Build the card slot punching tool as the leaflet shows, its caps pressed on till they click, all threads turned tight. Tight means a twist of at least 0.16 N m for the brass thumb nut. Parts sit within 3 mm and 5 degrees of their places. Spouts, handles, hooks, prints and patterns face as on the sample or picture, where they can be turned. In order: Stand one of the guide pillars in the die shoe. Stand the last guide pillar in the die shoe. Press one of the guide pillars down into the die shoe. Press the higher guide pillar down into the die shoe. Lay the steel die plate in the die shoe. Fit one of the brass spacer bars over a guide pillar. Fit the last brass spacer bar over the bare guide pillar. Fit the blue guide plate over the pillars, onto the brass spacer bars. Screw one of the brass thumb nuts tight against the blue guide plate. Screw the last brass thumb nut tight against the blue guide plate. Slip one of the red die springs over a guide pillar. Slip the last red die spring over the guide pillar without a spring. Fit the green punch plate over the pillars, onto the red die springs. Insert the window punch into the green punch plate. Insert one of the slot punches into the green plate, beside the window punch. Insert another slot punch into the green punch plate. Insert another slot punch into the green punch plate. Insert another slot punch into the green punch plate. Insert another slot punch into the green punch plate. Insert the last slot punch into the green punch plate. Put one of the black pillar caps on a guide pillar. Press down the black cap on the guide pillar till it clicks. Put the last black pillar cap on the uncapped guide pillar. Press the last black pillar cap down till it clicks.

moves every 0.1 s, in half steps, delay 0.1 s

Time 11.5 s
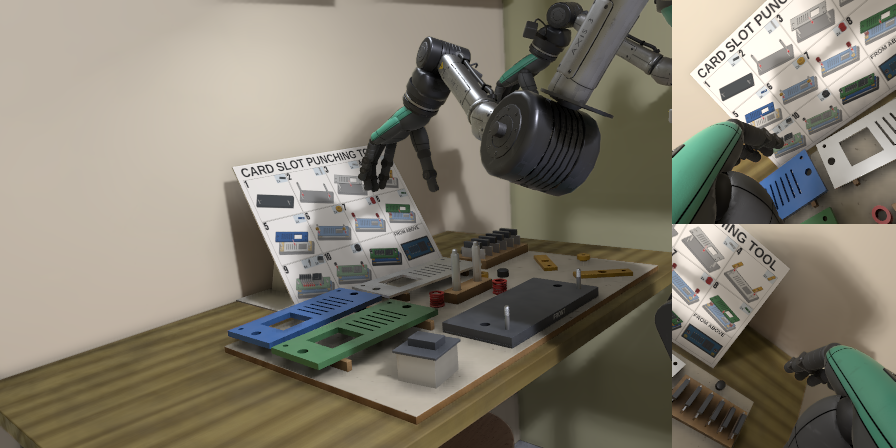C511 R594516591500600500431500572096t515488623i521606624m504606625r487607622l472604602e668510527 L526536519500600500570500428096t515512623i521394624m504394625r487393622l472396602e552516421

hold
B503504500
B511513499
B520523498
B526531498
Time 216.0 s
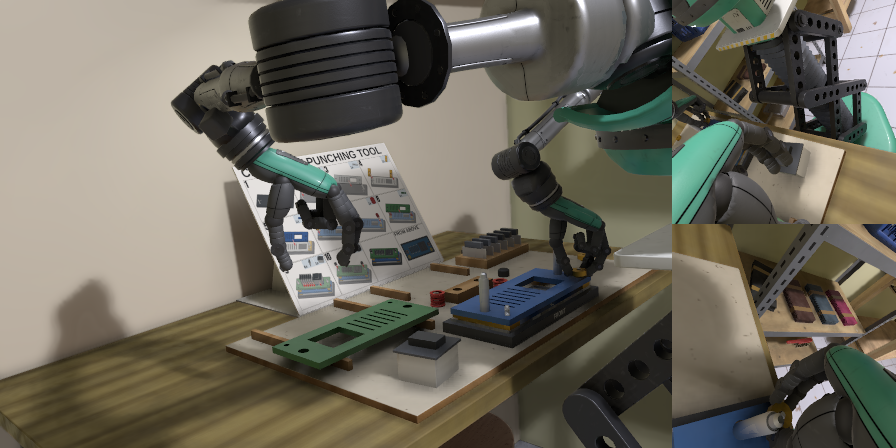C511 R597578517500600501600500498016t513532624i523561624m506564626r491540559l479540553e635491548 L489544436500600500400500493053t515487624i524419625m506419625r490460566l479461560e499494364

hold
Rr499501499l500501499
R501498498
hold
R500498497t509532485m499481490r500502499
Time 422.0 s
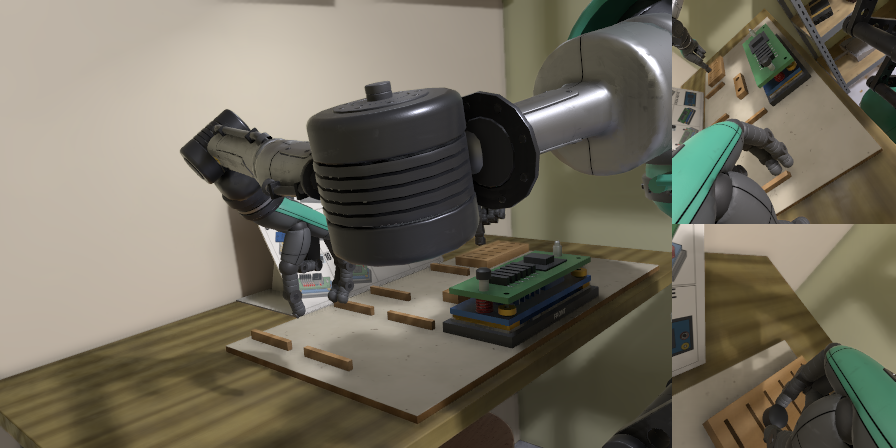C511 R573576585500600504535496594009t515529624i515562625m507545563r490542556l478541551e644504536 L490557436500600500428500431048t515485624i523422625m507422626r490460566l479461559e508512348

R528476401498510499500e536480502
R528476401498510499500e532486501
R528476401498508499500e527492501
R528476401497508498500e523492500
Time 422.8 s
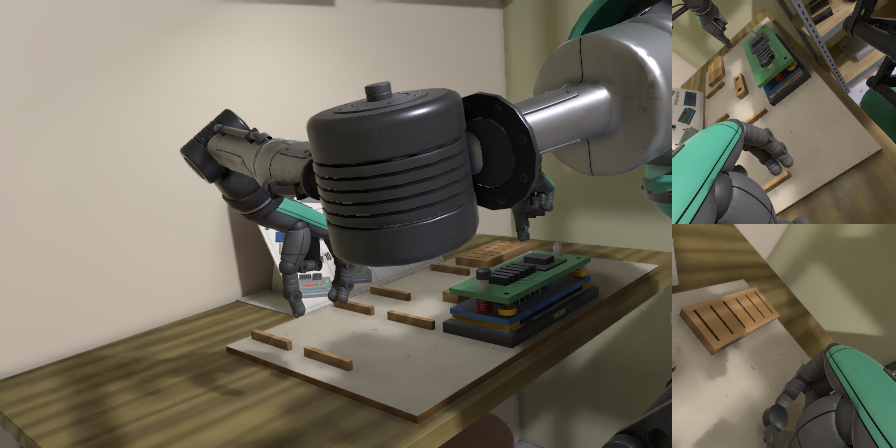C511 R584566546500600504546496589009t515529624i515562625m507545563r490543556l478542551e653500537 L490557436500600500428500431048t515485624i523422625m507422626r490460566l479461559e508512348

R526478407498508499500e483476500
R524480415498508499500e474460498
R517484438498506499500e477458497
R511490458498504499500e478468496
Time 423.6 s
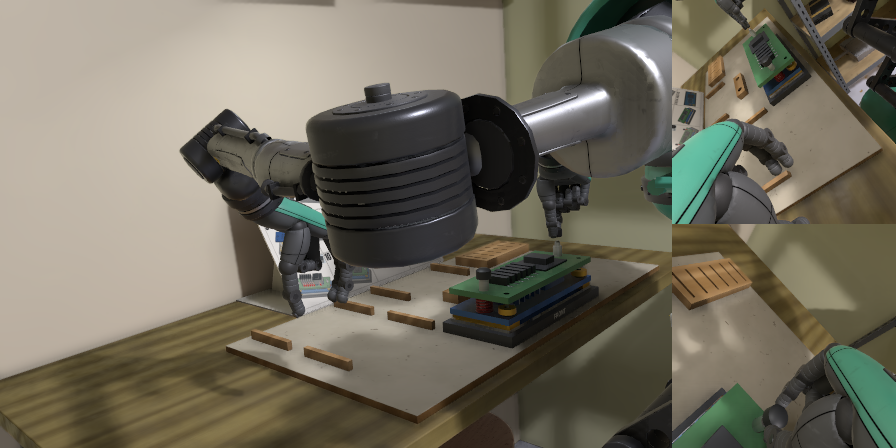C511 R590561523501600504551496586009t515529624i515562625m507545563r490543556l478542551e649491536 L490557436500600500428500431048t515485624i523422625m507422626r490460566l479461559e508512348

hold
R500500500
R502502501
R503502502501502498500e494492498
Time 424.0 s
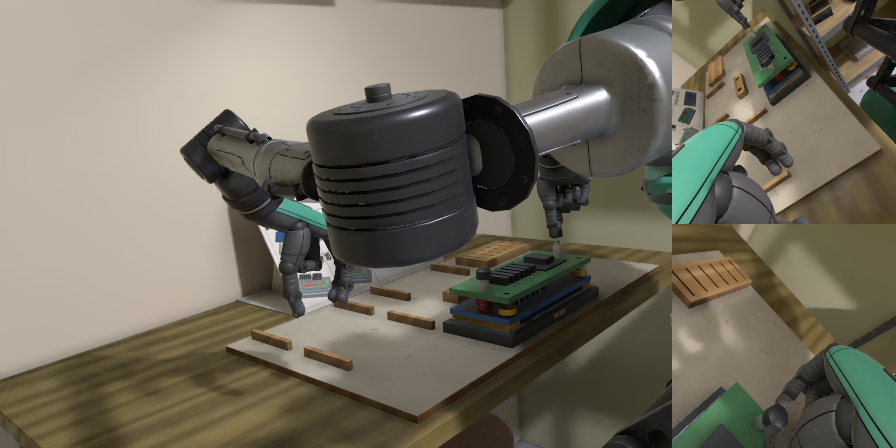C511 R590561523501600503551497586009t515529624i515562625m507545563r490543556l478542551e649491536 L490557436500600500428500431048t515485624i523422625m507422626r490460566l479461559e508512348

R503502502e494488498
hold
hold
hold
hold
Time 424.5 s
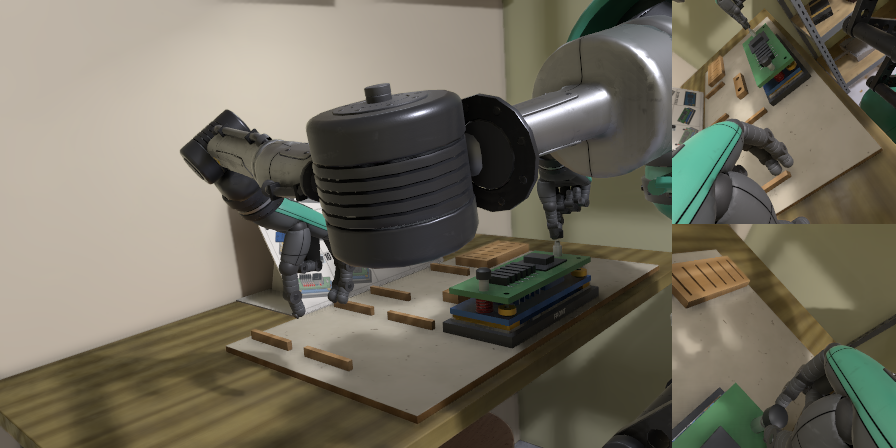C511 R591561524502600504552496585009t515529624i515562625m507545563r490543556l478542551e648490536 L490557436500600500428500431048t515485624i523422625m507422626r490460566l479461559e508512348

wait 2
R500504500
R500508500
R500512500
R500512500
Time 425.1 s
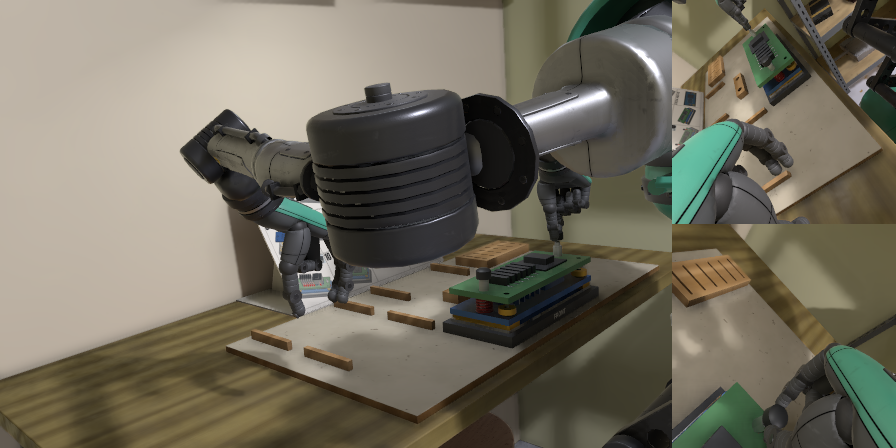C511 R591563524502600504552496585009t515529624i515562625m507545563r490543556l478542551e648490536 L490557436500600500428500431048t515485624i523422625m507422626r490460566l479461559e508512348

R500510500
R500510500
R498510499
hold
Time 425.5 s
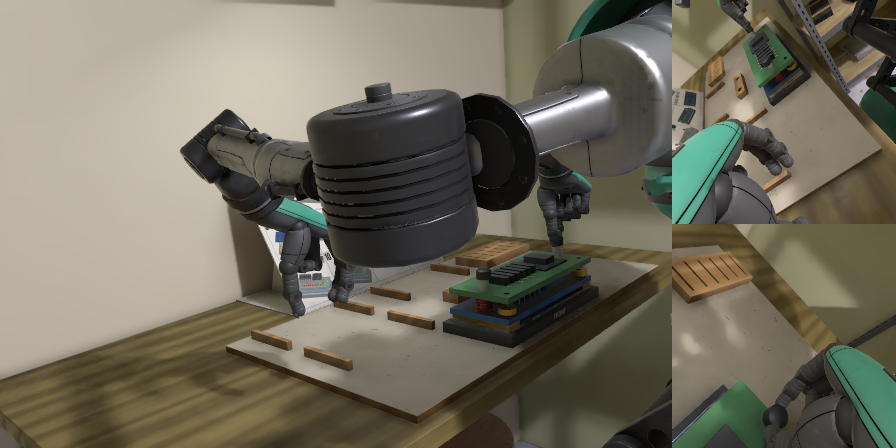C511 R591565524502600504552496585009t515529624i515562625m507545563r490543556l478542551e647491536 L490557436500600500428500431048t515485624i523422625m507422626r490460566l479461559e508512348

R501502498
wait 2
Rt501506498i501494498
Rt500501500i500499500
Rt500499500i500501500
Rt500498500i500501500
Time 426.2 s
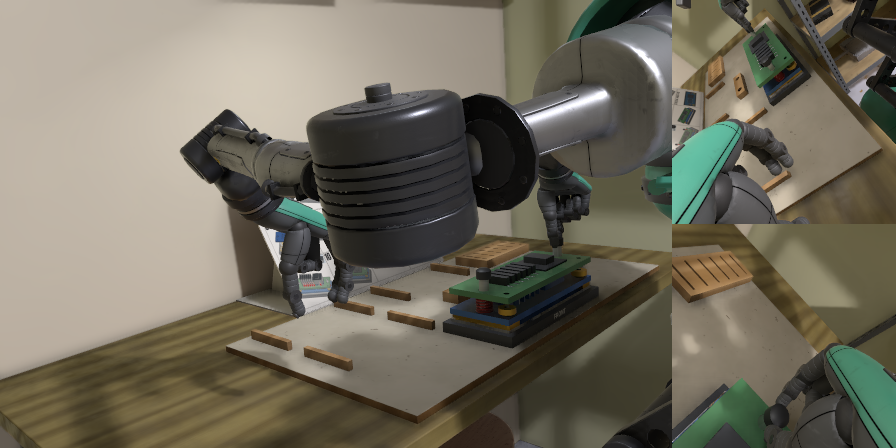C511 R591565523502600504552496585010t515529624i515563625m507545563r490543556l478542551e647492536 L490557436500600500428500431048t515485624i523422625m507422626r490460566l479461559e508512348

Rt500498500i500502500
Rt500497500i500502500
Ri500504500m500500501r500499501l500500501
Rm500499505r500498503l501498503
Rm500498507r500497505l500499503
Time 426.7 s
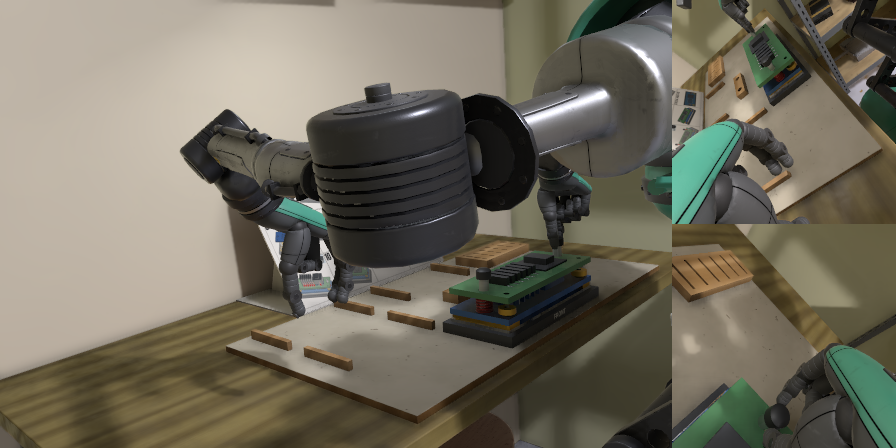C511 R591566523502600504552496585015t515526624i515567625m507545563r490543557l478542552e647492536 L490557436500600500428500431048t515485624i523422625m507422626r490460566l479461559e508512348

Rm500499507r500499506l501498505
R500496500m499500506r500499504
R500486500499502502500m499501504l500500502
R500476500496502505500t501504500i500496500m500500503r500500504l500500503
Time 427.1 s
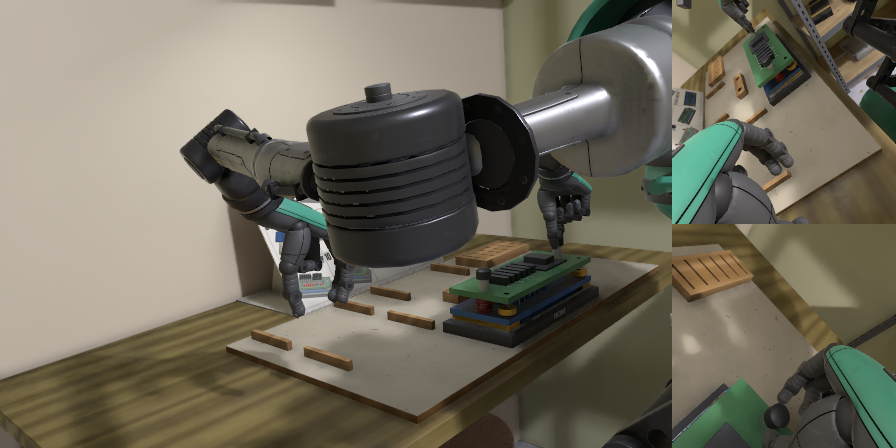C511 R591565523502600504552496585015t515525624i515568625m507543571r490541563l479539556e647492536 L490557436500600500428500431048t515485624i523422625m507422626r490460566l479461559e508512348

R498474499495502506500i500495500m500500502r500500503
R498480499t500504500
R500488500497500500500t500503500i500495500
Rt500503500i500495500
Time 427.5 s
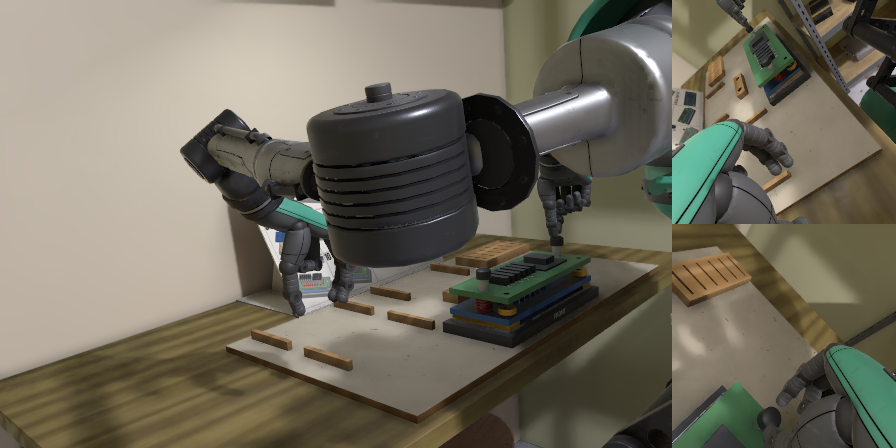C511 R590561523499600501553500585010t515529624i516564626m506543574r490540566l478539559e650490536 L490557436500600500428500431048t515485624i523422625m507422626r490460566l479461559e508512348

R500500500t500503500i500495500
Rt500503500i501494500
Rt500503500i501494500
Rt500503500i501494500
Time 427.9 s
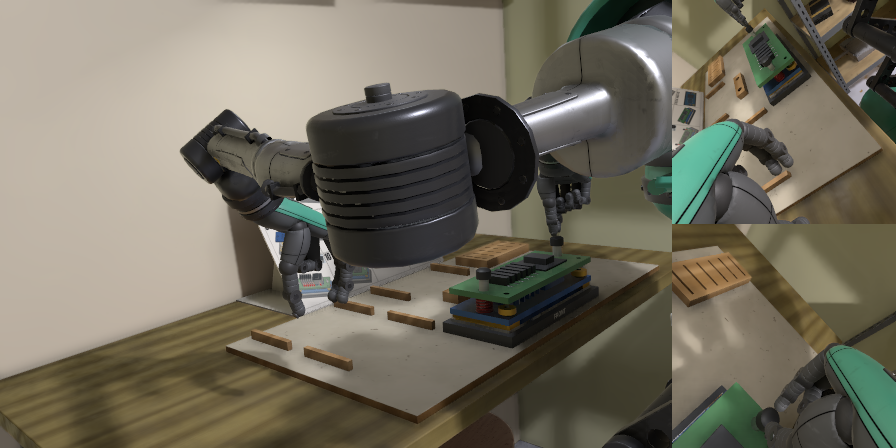C511 R590560523499600500553500585003t515533624i516558626m506543574r490540566l478539559e650490536 L490557436500600500428500431048t515485624i523422625m507422626r490460566l479461559e508512348

Rt500504500i501494499
Ri500496499
R500502500t500504500
R502504501t500504500
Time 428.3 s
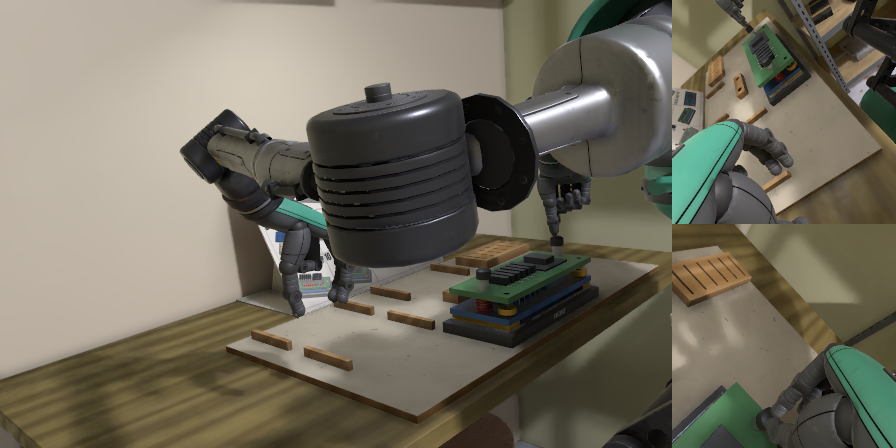C511 R590560523499600500553500585000t515537624i517551625m506543574r490540566l478539559e650490536 L490557436500600500428500431048t515485624i523422625m507422626r490460566l479461559e508512348

R502508501t500504500
R501510498t500505500
R500510497t500504499i501496499
R500514497t500505498i501495499m500500497r500500498l501500498
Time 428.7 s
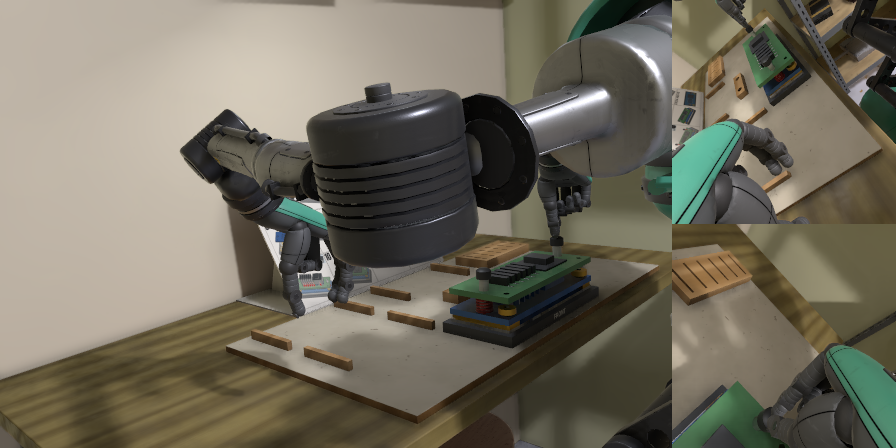C511 R590562523499600501553500585000t515539625i517552625m506543574r490540566l478539559e650491536 L490557436500600500428500431048t515485624i523422625m507422626r490460566l479461559e508512348

R500518500t502518492i504481492r500500497
R500522497t504533482i507466480m500500497l501500497
R500526497t506540475i509460472m500500497r500500497
R502530497t506535480i508465477m500500497r500500497l500500498
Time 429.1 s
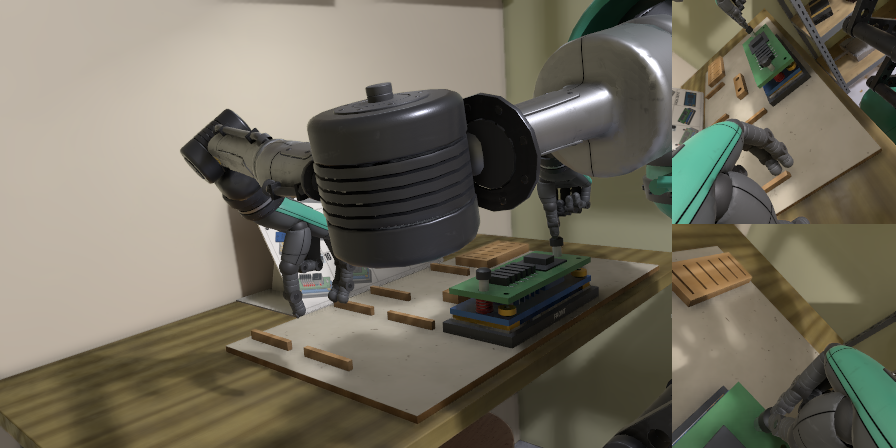C511 R590562523499600502553499585000t514542624i517549625m506543571r490540563l479539557e649491536 L490557436500600500428500431048t515485624i523422625m507422626r490460566l479461559e508512348

R502534497t507532483i507469481m500500497r500500497l500500498
R502540497t506527487i505473485m500500497r500500497l500500498
R499502504500500500500t506522490i504479489r500501498l500501498
Rt506517494i503484493m500501499
